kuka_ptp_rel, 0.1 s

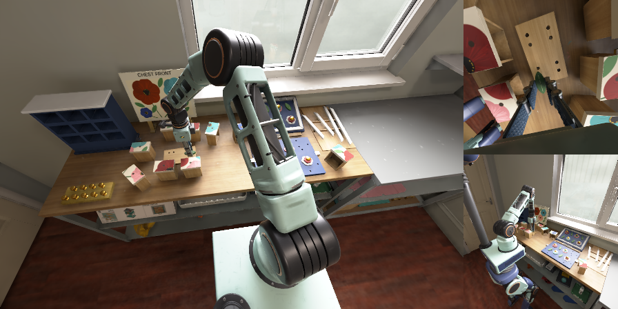R joints -12 52 23 89 -26 44 -45, 521 262 76, 1 0 -100, 100 2 1, 22. Torso joints 374. Base. Head -8 54. Camera -7 126 740, 58 -8 -81, -14 -99 0

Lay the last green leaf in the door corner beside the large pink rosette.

PTP_REL {A1 2.13, A2 -1.54, A3 -0.37, A4 2.27, A5 0.75, A6 -0.89, A7 0.27}
GRIP(14.4)
